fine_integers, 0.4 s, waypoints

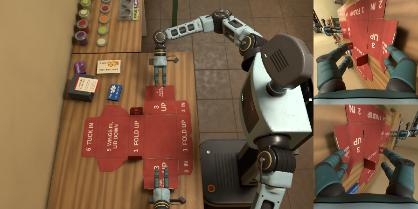R 454 -237 956, 0 83 -56, 0 56 83, 85, tips 18 -54 130, 19 47 131, -19 47 131, -19 -54 130. L 451 231 957, 1 -83 -56, 1 56 -83, 85, tips 18 54 130, 19 -47 131, -19 -47 131, -19 54 130. Base. Camera 439 514 2184, 2 -46 -89, -100 0 -3
45394,-23702,95647,-12,27734,14736,8491,1838,-5420,12957,1857,4691,13128,-1857,4678,13131,-1857,-5391,12963,45123,23082,95724,47,27696,-14666,8453,1831,5370,12962,1857,-4702,13095,-1857,-4701,13101,-1857,5413,12965,0,0,0

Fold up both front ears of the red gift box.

45483,-24035,97408,1,26712,16536,7940,1832,-4541,13194,1857,5080,13128,-1857,5067,13130,-1857,-4580,13169,45128,23416,97455,111,26774,-16443,7922,1826,4582,13206,1857,-5093,13094,-1857,-5091,13100,-1857,4407,13172,-17,-9,-4
